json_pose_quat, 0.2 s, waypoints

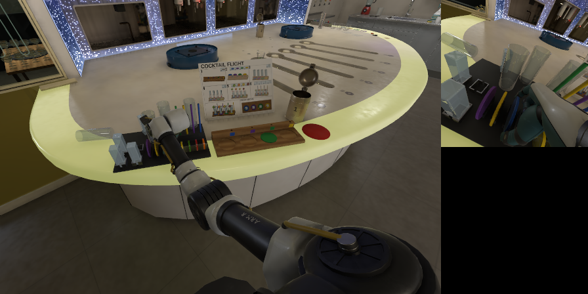R 705 -211 57, 11 29 -95, 93 -37 0, 51, tips 15 2 125, 15 92 126, 6 45 64, -10 41 57, -22 41 51. Base. Head -35 41. Camera 66 -52 595, 60 -43 -67, -58 -81 1
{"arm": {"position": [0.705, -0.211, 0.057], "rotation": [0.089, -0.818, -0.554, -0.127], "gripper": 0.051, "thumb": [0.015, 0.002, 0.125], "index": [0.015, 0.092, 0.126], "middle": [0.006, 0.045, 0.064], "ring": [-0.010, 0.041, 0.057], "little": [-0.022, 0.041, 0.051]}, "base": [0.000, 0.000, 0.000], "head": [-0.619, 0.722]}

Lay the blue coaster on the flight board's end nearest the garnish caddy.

{"arm": {"position": [0.705, -0.211, 0.090], "rotation": [0.088, -0.818, -0.554, -0.128], "gripper": 0.036, "thumb": [0.015, 0.013, 0.125], "index": [0.015, 0.081, 0.126], "middle": [0.006, 0.044, 0.064], "ring": [-0.011, 0.042, 0.056], "little": [-0.021, 0.041, 0.051]}, "head": [-0.617, 0.722]}
